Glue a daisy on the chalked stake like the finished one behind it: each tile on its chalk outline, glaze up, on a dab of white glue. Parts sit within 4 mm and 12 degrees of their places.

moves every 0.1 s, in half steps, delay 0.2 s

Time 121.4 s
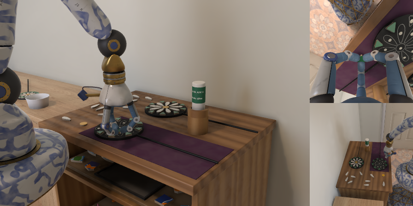C517 R470582456501600500539500592008t500487631i511506631m489506631e418458438

R457500560502438501500
R457502560502436501500
R457508560500438500500
R463516554500448500500
R471522542502458501500
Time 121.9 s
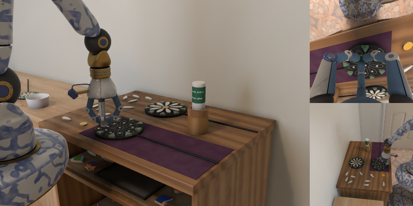C517 R458582474501600500478500598008t500487631i511506631m489506631e416458441

R484522525501472502500
R493518508502486501500
R499510502502494501500
hold
hold
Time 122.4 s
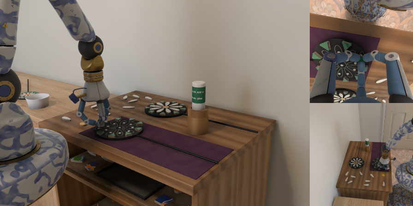C517 R452588481500600500451500587008t500487631i511506631m489506631e419459446

hold
R498504499500502500500
R498510499498504499500
R500512500
R500510500
